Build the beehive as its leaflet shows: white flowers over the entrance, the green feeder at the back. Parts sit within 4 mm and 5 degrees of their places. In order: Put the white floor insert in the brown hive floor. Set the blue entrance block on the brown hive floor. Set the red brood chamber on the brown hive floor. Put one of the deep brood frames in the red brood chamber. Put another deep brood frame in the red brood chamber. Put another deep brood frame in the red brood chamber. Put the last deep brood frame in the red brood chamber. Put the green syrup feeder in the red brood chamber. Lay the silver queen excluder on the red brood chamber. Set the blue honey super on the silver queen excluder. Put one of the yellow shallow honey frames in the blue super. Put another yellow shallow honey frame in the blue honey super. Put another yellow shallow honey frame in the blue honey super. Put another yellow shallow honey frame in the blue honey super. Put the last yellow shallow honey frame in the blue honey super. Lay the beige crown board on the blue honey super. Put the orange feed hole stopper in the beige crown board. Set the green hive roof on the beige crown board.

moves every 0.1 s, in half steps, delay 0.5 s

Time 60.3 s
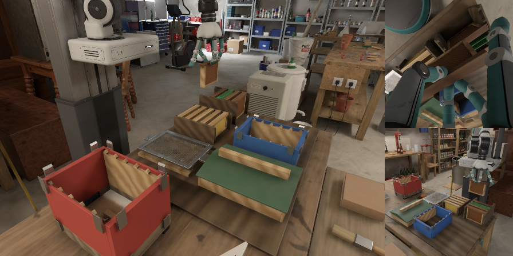C528 R517550493508600496584491447019t500483646i595469643m510514645r489514645l403468642e437417496

R463498395499500502500
R463498395
R463498395499500502500m500492497r500493498
R462496397501500503500
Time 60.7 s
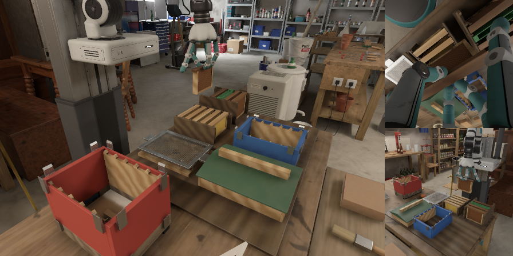C528 R509550471507600497584493447019t500483646i595469643m510514645r489514645l403468642e434416491

R462496397
R463498395498500503500
R463498395498500503500
R465498396
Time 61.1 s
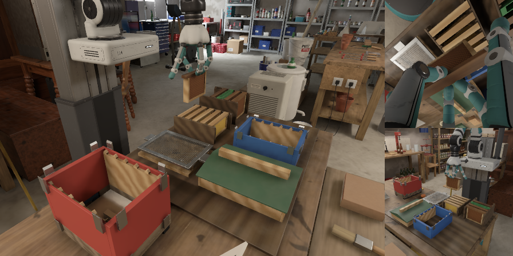C528 R501549445506600498584494447019t500483646i595469643m510514645r489514645l403468642e433417483

R463498398501500503500
R462498397
R463498395
R463498398499500502500
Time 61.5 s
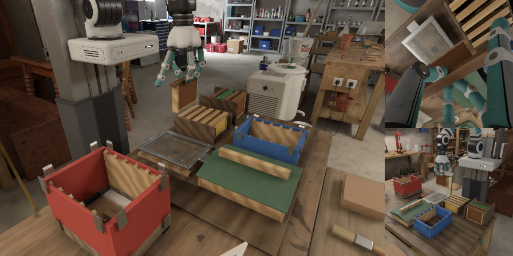C528 R494549425504600499585495447019t500482646i595469643m510514645r489514645l403468642e434419477

R462496400501502503500
R462496400
R463498398499500502500
R462500400
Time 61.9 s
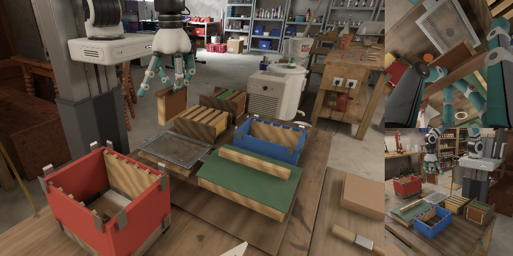C528 R487548402503600500585497447019t500482646i595469643m510514645r489514645l403468642e436422466

R464500401501500503500
R464500401
R464502401499500502500
R465502406499500502500
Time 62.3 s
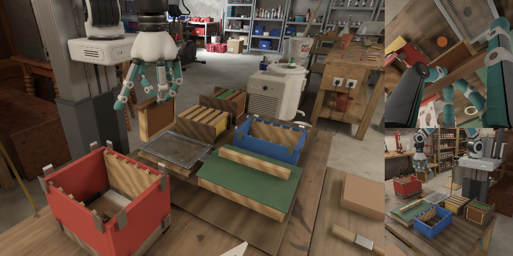C528 R478548376502600501585499447019t500482646i595469643m510514645r489514645l403468642e437431450

R469502418499500502500
R479502441
R485500464499500502500
R494496487
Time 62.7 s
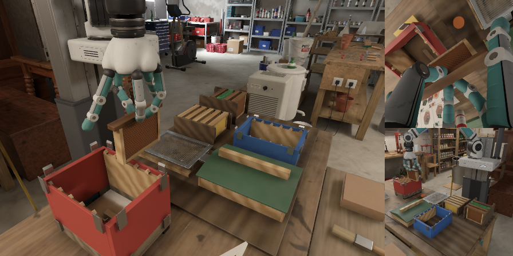C528 R472549356501600502585500447019t500482646i595469643m510514645r489514645l403468642e436439439

R498496499t500511494m501493498r499493497
hold
hold
R497510508493500493500
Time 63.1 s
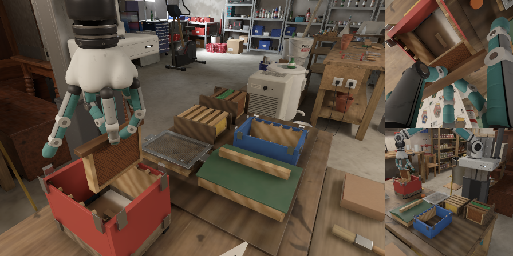C528 R465550338500600502585502447019t500482646i595469643m510514645r489514645l403468642e436451428

R496522509487500487500
R495532508489500491500
R497542505
R501550503
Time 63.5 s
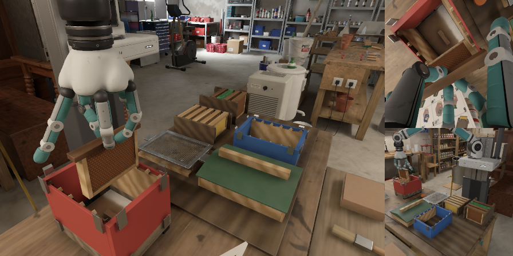C528 R465550336499600502585502447019t500482646i595469643m511514645r489514645l403468642e436452426

R502554501
R501554503
R498550503
R498540503
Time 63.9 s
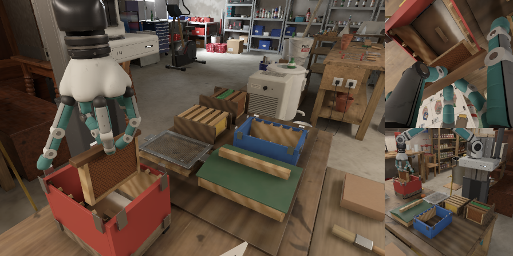C528 R464554337505600496585494447019t500482646i595469643m511514645r489514645l403468642e434449428

R498530503
R501520503
R500516504
R499512502
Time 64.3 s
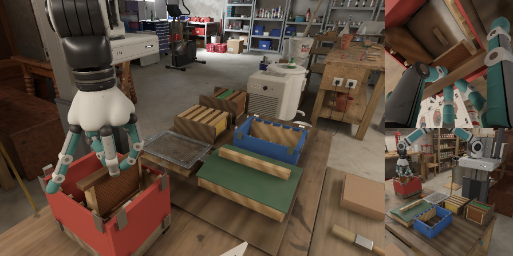C528 R465567337505600496585494447019t500482646i595469643m511514645r489514645l402468642e435454425

R499510502
R499506502
hold
Rt500510494r498493498
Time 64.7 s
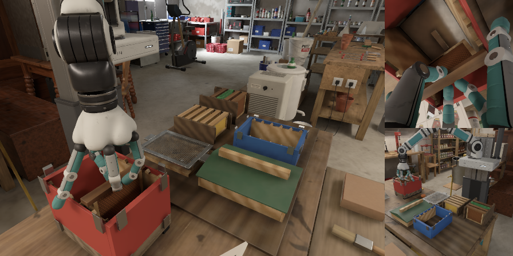C528 R464575337505600496585494447019t500482646i595469643m511514645r489514645l402468642e436458423

hold
Rt500508496i504499497m500495498r499495499
Rt500503499i501499499m500498500r500498500l499500500
Rt500500501i501500500m500501500r500501500
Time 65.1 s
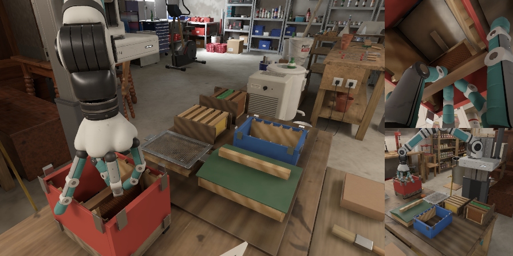C528 R465577337505600496585493447019t500482646i595469643m511514645r489514645l402468642e436460422

Rt500499500m501501500
Rr499501499
Rt500499499m501501500l501500501
Rt500496499i503499498m503503500r497503500l498499499
Rt500493500i508497495m505505501r495506501l494498495
Ri509497493l490497492
Rt500497501i508497494m502503501r498503501
